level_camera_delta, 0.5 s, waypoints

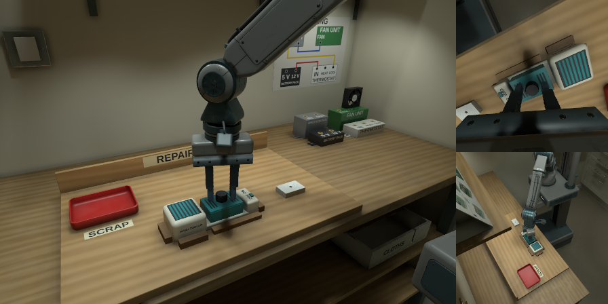R -13 308 488, -1 100 0, -99 -1 -15, 34. Base. Camera 387, 0 41 91, 100 0 0

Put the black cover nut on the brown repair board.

R501500500499634499500
